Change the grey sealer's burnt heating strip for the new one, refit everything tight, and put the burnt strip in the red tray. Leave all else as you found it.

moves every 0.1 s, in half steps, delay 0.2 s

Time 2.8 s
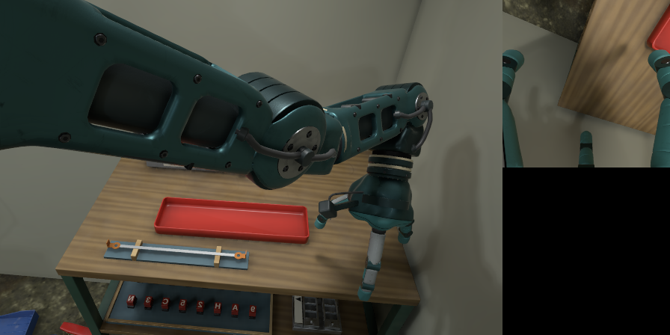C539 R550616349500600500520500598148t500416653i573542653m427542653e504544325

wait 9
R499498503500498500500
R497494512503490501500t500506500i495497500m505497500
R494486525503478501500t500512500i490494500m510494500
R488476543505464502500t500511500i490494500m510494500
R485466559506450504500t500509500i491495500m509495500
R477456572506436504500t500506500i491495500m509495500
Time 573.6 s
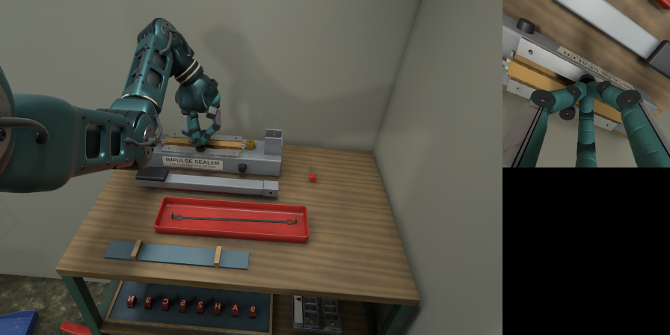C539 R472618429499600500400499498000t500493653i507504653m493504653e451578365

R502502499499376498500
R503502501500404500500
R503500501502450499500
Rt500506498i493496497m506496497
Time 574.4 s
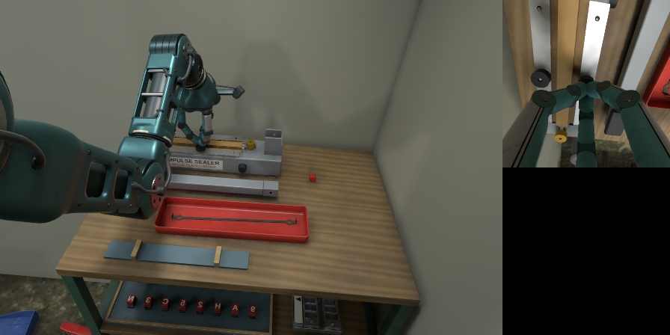C539 R473617428501600501456501410000t500493654i507504654m493504654e456589354

R501502497
Rt500505497i494497496m506497496
hold
Ri494497497m506497497
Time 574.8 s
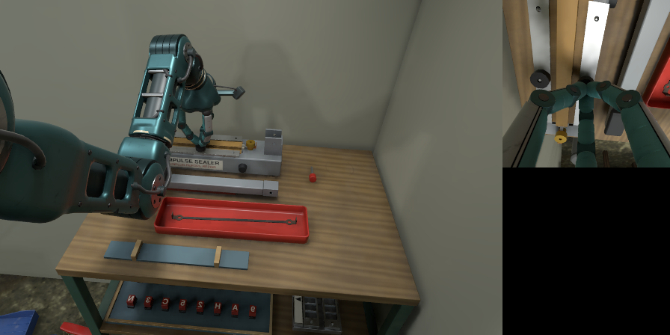C539 R473618428500600501456501410000t500492653i507504653m493504653e456589353

hold
R500504500
R500520500
R500536500498508501500
R499532498498550501500i495497497m505497497
R499532498496594502500t500507496i492495495m508495495
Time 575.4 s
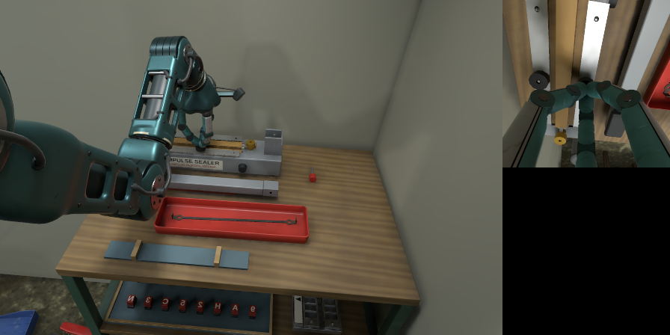C539 R473619428501600501456501410000t500493653i507504653m493504653e456590353

R498532501496618502500
R498532501496624502500t500508497
R498530501496626502500i491495496
R498526501496618502500m508495496
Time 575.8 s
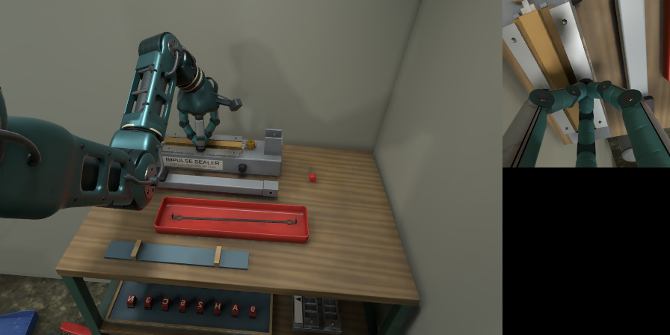C539 R473619428500600502415501447000t500493652i507504652m494504652e453586357

R498510501496576502500t500508497m509495496
R498494501498522501500
R500490500498456501500
R499492498500406500500i490494495
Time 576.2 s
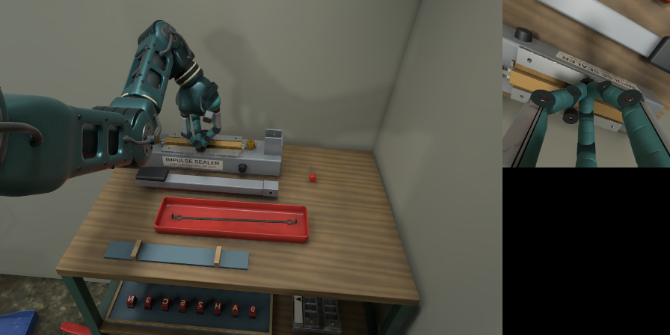C539 R473619428500600501402500519000t500494653i507504653m493504653e452575367

R500496496500382500500
R500498496499378498500
R502500499499378498500
R503504501502386499500t500508496i491495495
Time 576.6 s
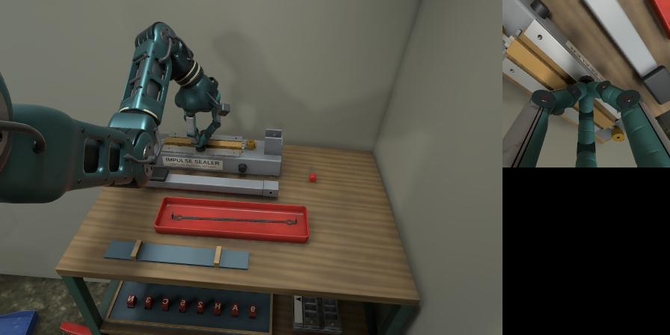C539 R473618428499600500406499466000t500493653i507504653m493504653e452583360

R503520501502426499500
R500534500500478500500t500506498i494496497m506496497
R499532498498544501500t500505497
R499532498497596503500t500508496i491495495m509495495
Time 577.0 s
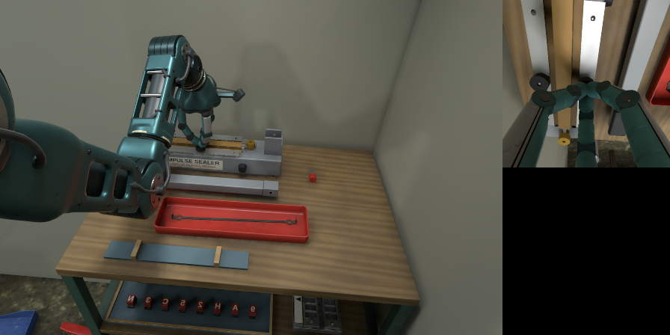C539 R473619428501600501454501411000t500493653i506504653m493504653e456590353

R499532498497620503500
R497532499496626502500
R498532501495626502500
R498528501496620502500
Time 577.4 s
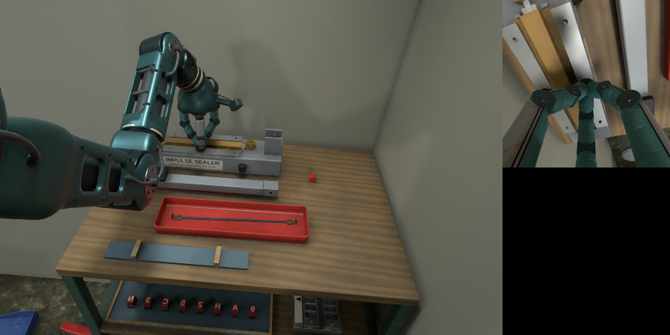C539 R473619428500600502416501446000t500493653i506504653m494504653e453586357

R498512501496578500500
R498494501496524500500
R498492501497458499500
R499492498499408498500
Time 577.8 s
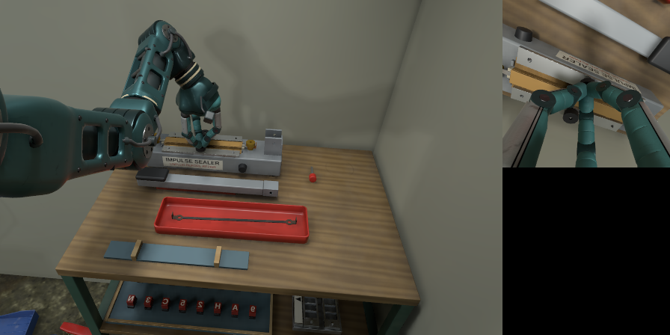C539 R473619428500600502402500519000t500493653i506504653m494504653e452575367

R499494494500384500500
R502496495500378500500
R502500499499378498500
R503506503501384497500
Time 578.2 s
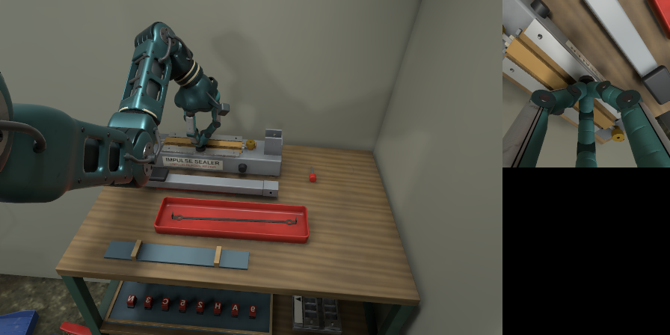C539 R472618428499600500406500466000t500493653i507504653m493504653e452583360

R503522501502426499500
R502536499501480502500
R498532496499546503500t500506498i494496497m506496497
R498532496496596502500t500508496i491495495m509495495
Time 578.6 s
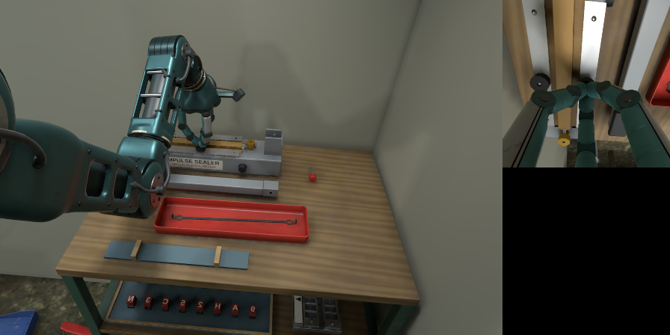C539 R473619429501600501454501411000t500493653i506504653m494504653e456589353

R497532499495620502500
R497532499495626502500
R497532499496626502500
R497528499496620502500
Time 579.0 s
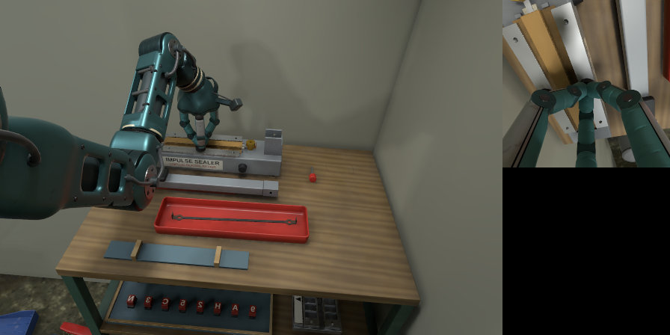C539 R473619428500600502416501446000t500494653i507504653m494504653e453586357

R498512501496578500500
R498494501496524500500
R498490501497458499500
R499492498498408501500
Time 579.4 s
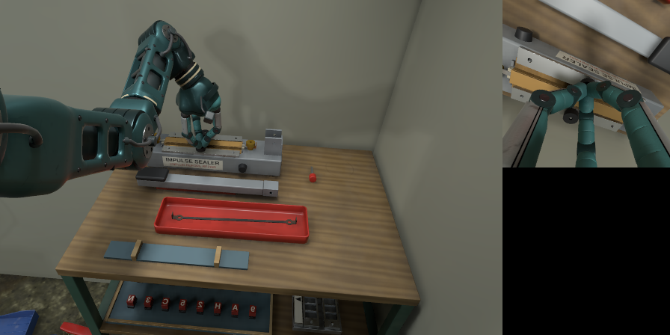C539 R473619428500600502402500519000t500494653i507504653m494504653e452575367

R499496494500384500500
R502496495502378499500
R502500499501376497500
R503504503499386498500
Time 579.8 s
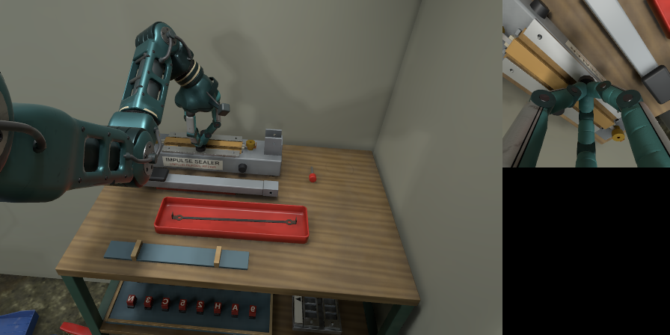C539 R472618428499600500406499467000t500493653i507504653m493504653e452583361

R501522502500426500500
R500536500500478500500t500506498i493496497m506496497
R500532496500544500500t500506498
R498532496496596502500t500508496i491495495m509495495
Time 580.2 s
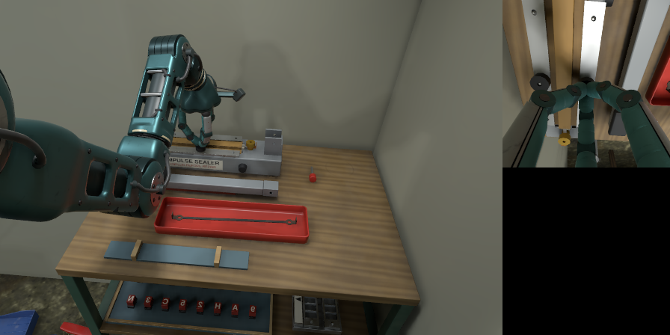C539 R473619429500600500454501411000t500493653i507504653m494504653e456589353

R498532496495622502500
R497532499495626502500
R497532499496626502500
R497528499496620502500
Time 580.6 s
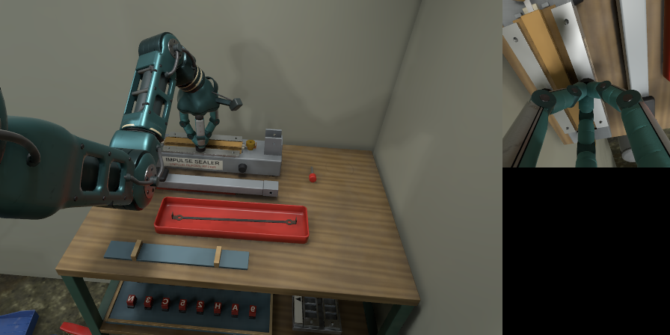C539 R473619428500600502416501446000t500493653i507504653m494504653e453586357

R497512499496578502500
R498494501496524500500
R498490501497458499500
R499492498499408498500
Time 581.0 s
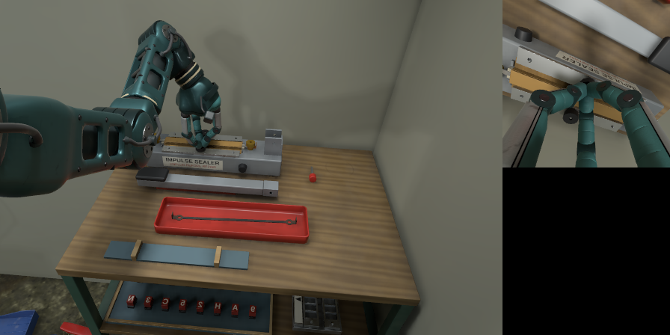C539 R473619428500600502402500519000t500494653i507504653m494504653e452575367

R499496494500384500500
R502496495500378500500
R502500499500376500500
R503506501501384497500
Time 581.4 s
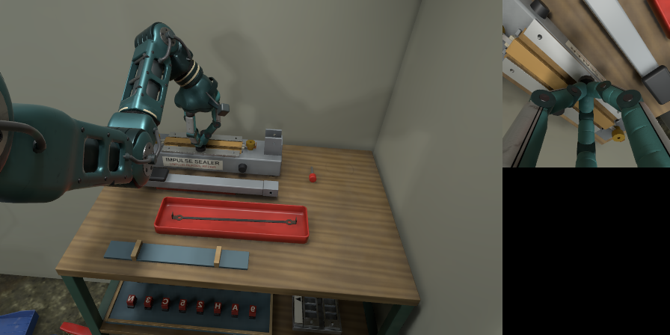C539 R472618428500600500406500467000t500493653i507504653m493504653e452583360

R503522501501426497500
R500536500500480500500t500506498i493496497m506496497
R498532496499544503500
R498532496497596503500t500508496i491495495m509495495
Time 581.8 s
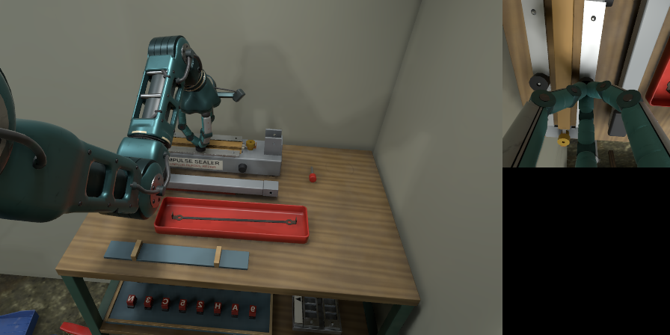C539 R473619429501600501454501411000t500493653i507504653m494504653e456590353

R497532499495620502500
R497532499495626502500
R497532499496626502500
R497528499496620502500
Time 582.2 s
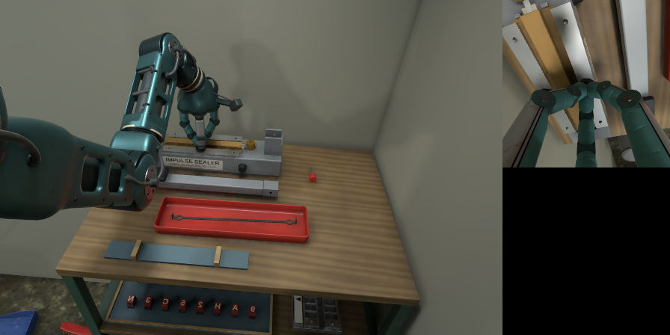C539 R473619428500600502416501446000t500494653i507504653m494504653e453586357

R498512501496578500500
R498494501496524500500
R498490501497458499500
R499492498500408500500
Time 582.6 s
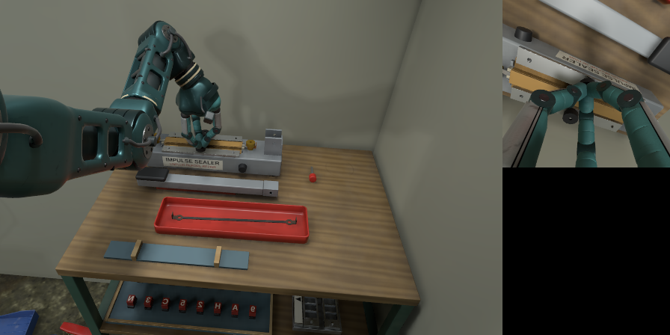C539 R473619428500600502402500519000t500494653i507504653m494504653e452575367

R500496496500384500500
R502496495499378498500
R502500499499376498500
R503502501500386500500
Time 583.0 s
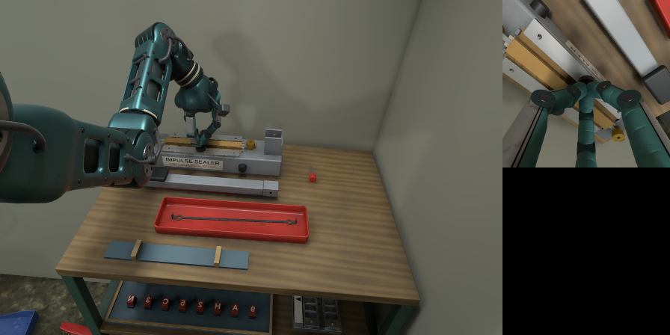C539 R472618428499600500406500467000t500493653i507504653m494504653e452583360

R503500501502426499500
Rt500506498i493496497m506496497
hold
Ri494496497
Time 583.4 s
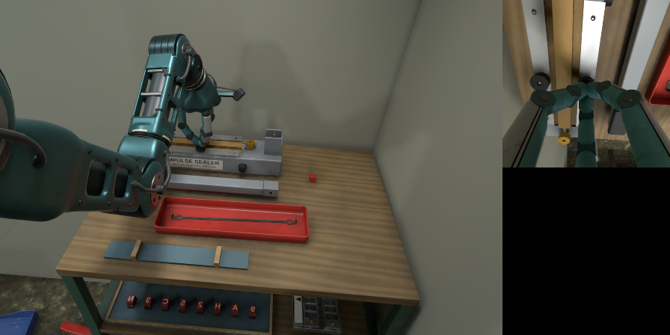C539 R473618428500600500454501411000t500493653i507504653m494504653e456589354

R500506500t500505497m506497497
R500522500i495497497
R500536500498508501500
R499532498498548501500i494497497
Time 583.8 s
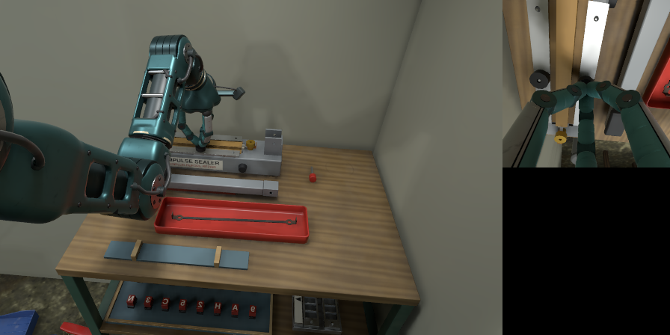C539 R473618428500600501456501410000t500493654i507504654m493504653e456589353

R499532498496594502500t500508496i491495495m509495495
R497532499496620502500
R498532501496626502500
R498532501496626502500i491495496
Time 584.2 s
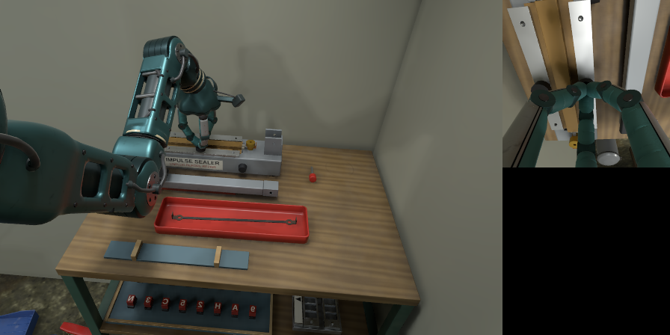C539 R473619428500600502429502429000t500493653i507504653m493504653e454588355

R498528501496618502500
R498512501496576502500
R501494502496522500500
R501492502498458501500
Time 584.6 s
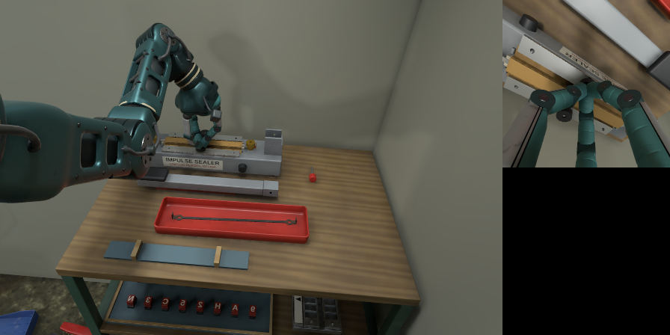C539 R473619428500600502400500509000t500494653i507504653m494504653e452577365

R497492499500408500500
R498496495500382500500
R500496496499376498500
R502500499500376500500
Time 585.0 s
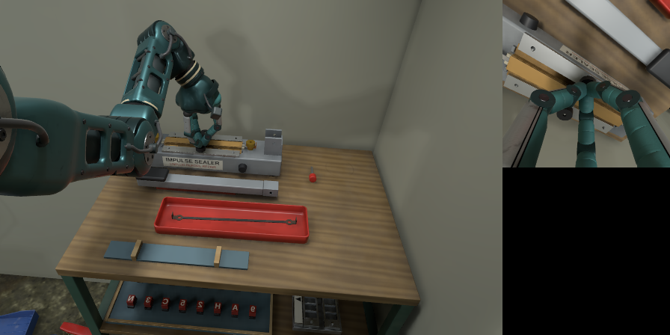C539 R473619429499600500401500488000t500493653i507504653m493504653e452580363

R503504501502386499500
R503522501502428499500
R502536499502480499500t500506498i493496497m507496497
R498532496498544501500
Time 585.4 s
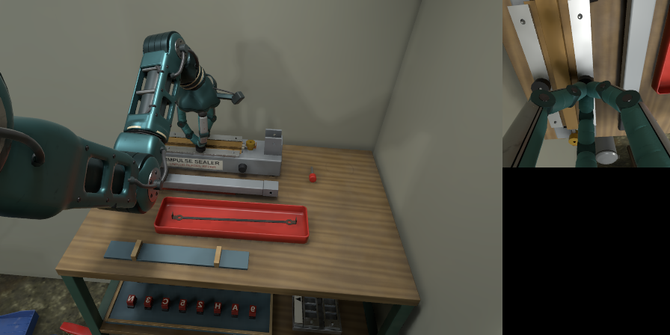C539 R473618428500600500445500417000t500493653i507504653m493504653e455589354

R498532496496594502500t500508496i491495495m509495495
R499534498495620502500
R499534498495628502500
R497532499496628502500
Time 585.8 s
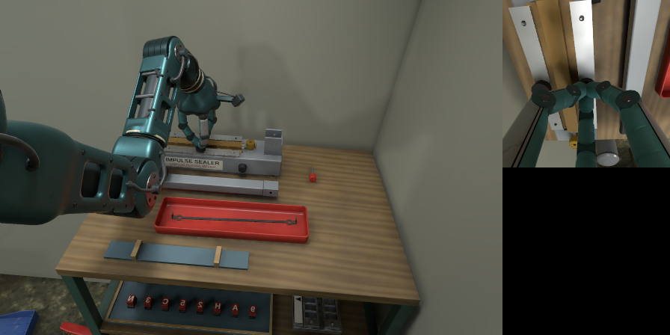C539 R473619428501600502430502429000t500493653i506504653m494504653e454588355

R498528501496620502500
R498512501496576502500
R500494500496524500500
R498492501497458499500
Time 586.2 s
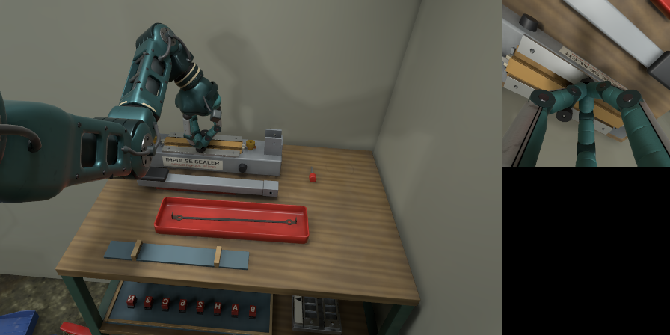C539 R473619428500600502400500508000t500493653i506504653m494504653e452577365

R499492498500408500500
R499494494500384500500
R502496495501378497500
R502500499501376497500
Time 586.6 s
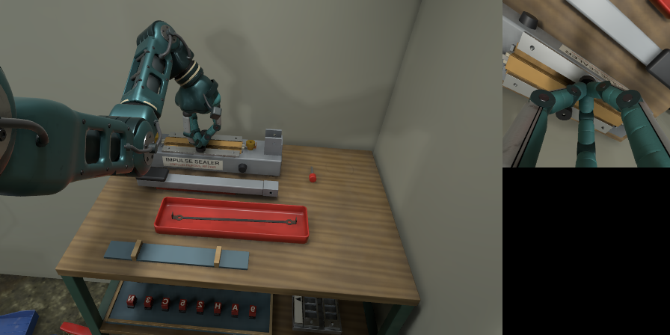C539 R472619429499600500401499488000t500493653i507504653m493504653e452580363

R503506501500386500500
R503522501500426500500
R502536499500478500500
R498532496498544501500t500506498i494496497m506496497
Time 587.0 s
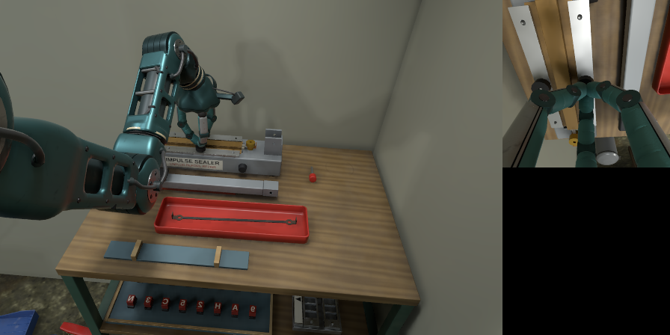C539 R473618428500600500445500417000t500493653i507504653m493504653e455589354

R498532496496596502500t500508496i491495495m509495495
R497532499495620502500
R497532499496626502500
R497532499496628502500t500508497
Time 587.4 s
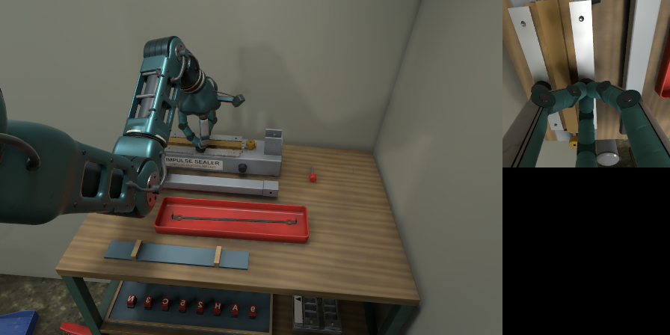C539 R473619428500600502430502429000t500493653i506504653m494504653e454588355

R498528501496620502500
R498512501496578500500
R498494501496524500500
R498492501498458501500
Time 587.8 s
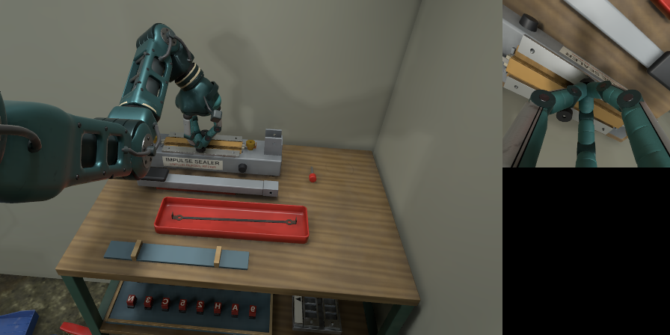C539 R473619428500600502400500508000t500494653i507504653m494504653e452577365

R499492498500408500500
R499496494499384498500
R502496495499378498500
R502500499500376500500
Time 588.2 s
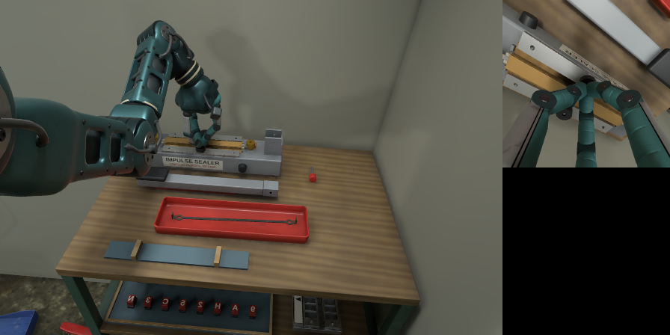C539 R473619429499600500401499488000t500493654i507504653m493504653e452580363

R503504501502386499500
R503522501502426499500
R502536499500478500500t500506497i493496497m507496497
R498532496498544501500
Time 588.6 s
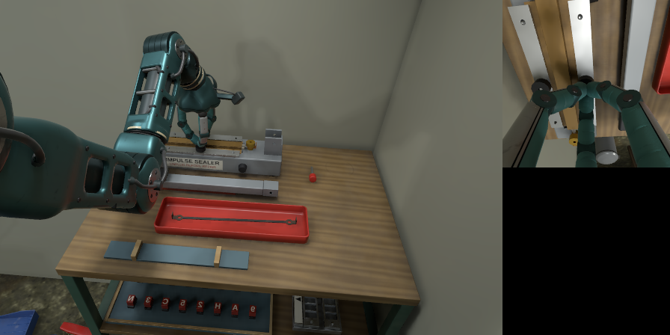C539 R473618428500600500445500417000t500493654i507504653m493504653e455589354

R498534496496596502500t500508496i490495495m509495495
R497534499495622502500t500508496
R497534499495626502500m509495495
R497532499496626502500
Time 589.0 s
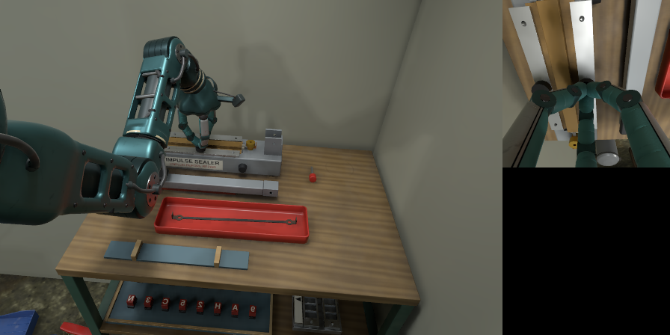C539 R473619428500600503430502429000t500493653i506504653m493504653e454588355

R498530501496620502500
R498512501496578500500
R498494501496524500500
R498492501497458499500
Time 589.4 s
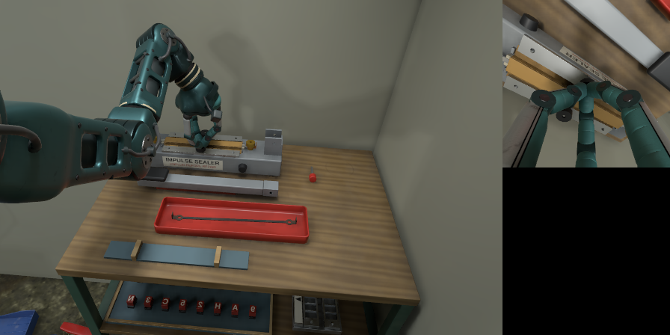C539 R473619428500600502400500508000t500494653i506504653m494504653e452577365

R499492498500408500500
R499496494500384500500
R502496495499380498500
R502500499499378498500
